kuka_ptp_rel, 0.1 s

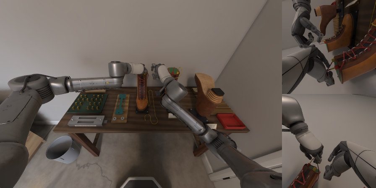R joints 31 29 -34 116 -18 -39 55, 700 -76 303, 80 35 -49, 46 18 87, 6, tips 17 35 122, 19 67 124, 6 47 80, -11 44 71. L joints 74 48 -78 102 16 -25 0, 772 7 282, 91 -9 -41, 8 100 -4, 5, tips 17 -35 122, 18 -67 124, 7 -47 79, -11 -44 71. Torso joints 671. Base. Head 0 42. Camera 140 0 617, 74 0 -67, 0 -100 0

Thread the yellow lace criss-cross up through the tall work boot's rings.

R: GRIP(5.9)
L: PTP_REL {A1 -0.02, A2 0.11, A3 0.04, A4 0.33, A5 -0.06, A6 -0.22, A7 0.07}
